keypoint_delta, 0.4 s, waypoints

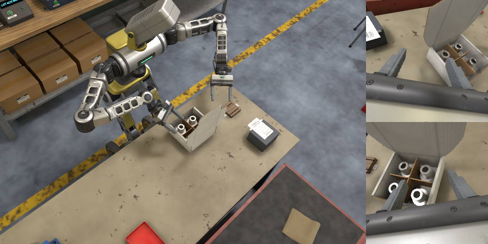R 79 1296 882, 76 59 -28, -37 3 -93, 79. L 301 1273 1036, 2 46 -89, -100 0 -2, 78. Base. Camera 1429, 7 82 57, 100 -8 0

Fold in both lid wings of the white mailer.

R479505421504476547551471535 L485510479 B500500500
